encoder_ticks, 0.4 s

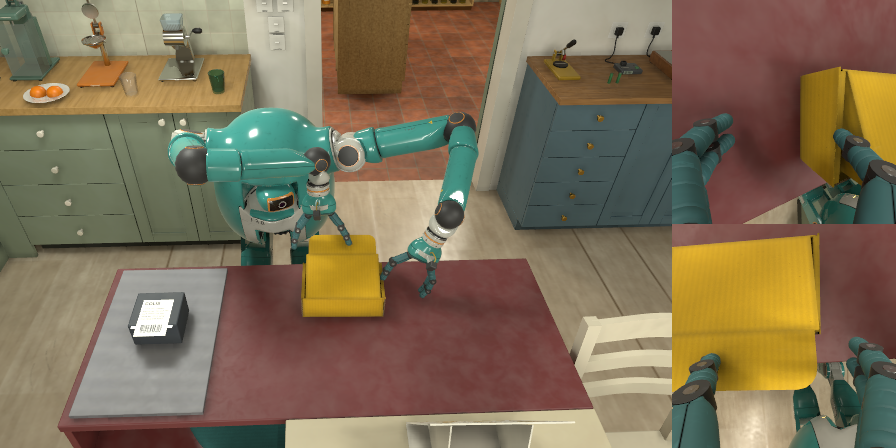R joints 135 19 -79 102 -80 82 23, 325 147 134, 22 3 -98, -2 -100 -4, 126, tips 0 -76 146, 12 74 146, -12 74 146. L joints 39 111 -32 110 -49 56 -85, 417 370 59, 15 -44 -89, -9 -90 43, 104, tips 0 61 146, 12 -60 147, -12 -60 147. Torso joints 435. Base. Camera 1412 144 1113, -76 3 -64, 4 100 0
3583,2266,1146,3207,1143,2984,2310,126,0,-76,146,12,74,146,-12,74,146,2496,3314,1679,3304,1488,2689,1084,104,0,61,146,12,-60,147,-12,-60,147,435,0,0,2048

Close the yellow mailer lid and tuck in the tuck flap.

3565,2190,1122,3136,1179,3010,2297,126,0,-74,146,12,74,146,-12,74,146,2525,3286,1702,3233,1518,2778,989,98,0,58,146,12,-60,147,-12,-60,147,435,0,0,2048
